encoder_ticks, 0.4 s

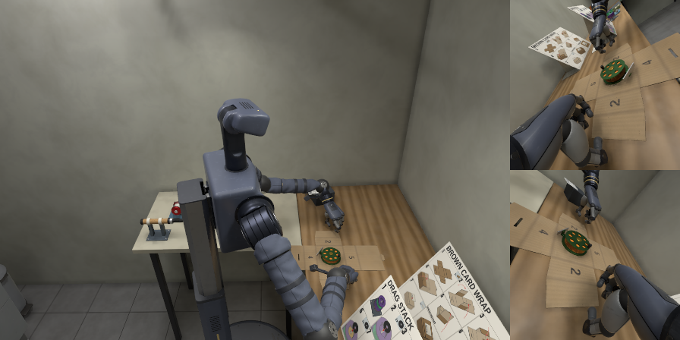R joints 21 46 -65 107 22 -32 24, 422 -109 21, 10 10 -99, 71 69 14, 25, tips 16 19 107, 16 75 108, 6 44 74, -10 40 66, -21 39 60. L joints 26 28 -25 65 80 -72 -83, 527 209 22, 2 -14 -99, -17 98 -14, 25, tips 17 -19 106, 17 -75 108, 6 -43 75, -10 -40 66, -21 -39 59. Torso joints 836. Base. Camera -97 -982 1192, 18 83 -52, 97 -25 -6
2287,2574,1308,3261,2296,1684,2318,25,16,19,107,16,75,108,6,44,74,-10,40,66,-21,39,60,2343,2366,1764,2790,2957,1233,1109,25,17,-19,106,17,-75,108,6,-43,75,-10,-40,66,-21,-39,59,836,0,0,2048

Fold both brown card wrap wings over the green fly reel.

2273,2558,1305,3217,2284,1719,2311,25,17,20,107,16,74,108,6,44,75,-10,40,67,-21,39,60,2350,2349,1764,2726,2961,1245,1057,25,16,-19,106,16,-75,108,6,-43,75,-10,-41,66,-21,-39,59,837,0,0,2048
